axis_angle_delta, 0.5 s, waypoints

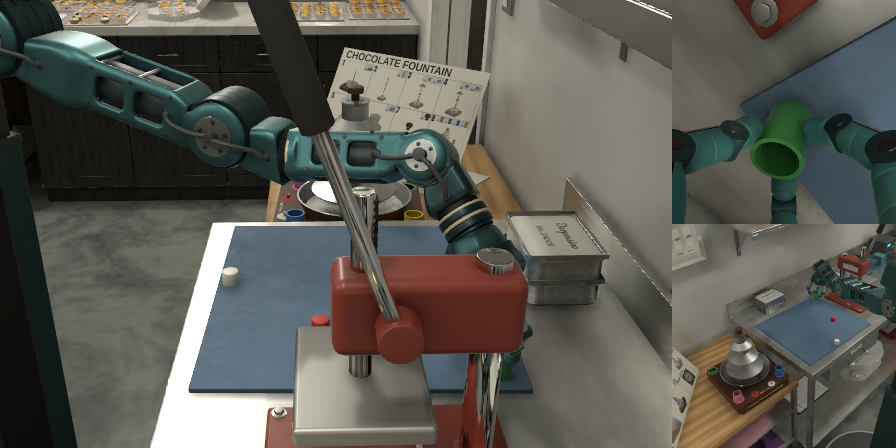R 781 -2 932, 24 8 -97, -75 65 -13, 32, tips 0 -25 153, 20 11 152, -21 12 153. Base. Camera 903 -786 1458, -36 83 -43, 92 40 0

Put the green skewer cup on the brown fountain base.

position: -2.9 2.3 2.8; rotation: -0.04 -0.18 0.98 1.0; gripper: 1.7; thumb: 0.0 0.8 -0.2; index: -0.8 -0.5 -0.3; middle: 1.0 -0.7 -0.4
base: 0.0 0.0 0.0
